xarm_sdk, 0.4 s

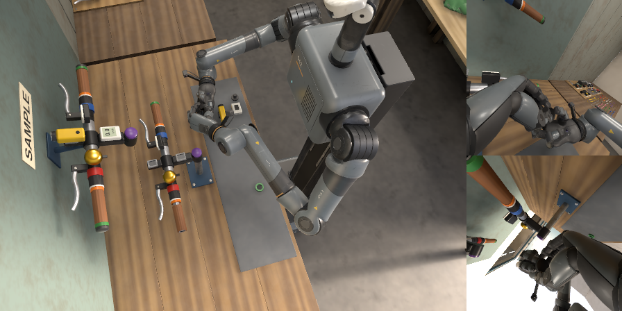R 420 -163 1085, 15 65 74, 17 72 -67, 26, tips 16 24 124, 25 67 126, 6 66 124, -14 43 56. L 426 -144 1104, -22 -86 -46, -97 24 0, 8, tips 17 -33 123, 24 -57 125, 6 -57 123, -14 -43 57. Base. Camera 521 539 2210, -13 -39 -91, -97 25 3
right.set_servo_cartesian([420.5, -162.8, 1085.4, -42.1, -0.3, -13.1])
right.set_gripper_position(228)
right.move_thumb(16.2, 24.4, 123.6)
right.move_index(25.3, 67.0, 125.8)
right.move_middle(5.6, 66.4, 124.4)
right.move_ring(-13.6, 42.9, 56.3)
left.set_servo_cartesian([426.5, -143.9, 1104.1, 179.6, -62.4, -103.7])
left.set_gripper_position(67)
left.move_thumb(17.0, -32.6, 123.3)
left.move_index(24.4, -56.9, 125.1)
left.move_middle(5.6, -56.5, 122.8)
left.move_ring(-13.6, -43.3, 56.6)
base.move(0.0, 0.0, 0.0)

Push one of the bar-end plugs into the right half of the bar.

right.set_servo_cartesian([420.5, -163.2, 1085.5, -42.0, -0.3, -13.2])
right.set_gripper_position(96)
right.move_thumb(17.3, 38.4, 120.6)
right.move_index(24.3, 56.2, 122.2)
right.move_middle(5.6, 60.4, 122.4)
right.move_ring(-13.4, 42.5, 56.4)
left.set_servo_cartesian([426.4, -143.5, 1103.7, 179.4, -62.4, -103.5])
left.set_gripper_position(109)
left.move_thumb(17.0, -29.4, 123.3)
left.move_index(24.5, -59.4, 125.1)
left.move_middle(5.6, -59.4, 122.8)
left.move_ring(-13.5, -43.4, 56.6)
